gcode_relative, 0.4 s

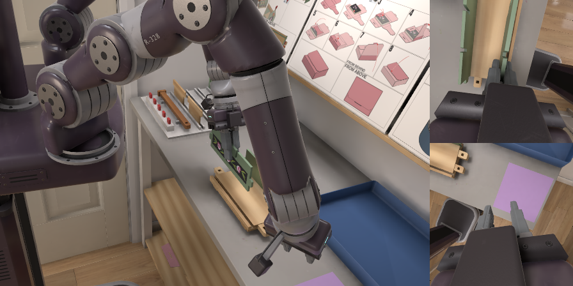R 406 -428 183, 40 30 -87, 60 -80 0, 34. L 428 -34 124, 5 -39 -92, -99 -12 -1, 10. Base. Camera 54 -876 734, 30 79 -53, 95 -32 7

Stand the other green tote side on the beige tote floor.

T1 G91 G1 X0.0 Y-0.3 Z-0.1
T2 G91 G1 X-10.6 Y-58.5 Z-34.5 A0.0 B0.2 C0.0 S0.1
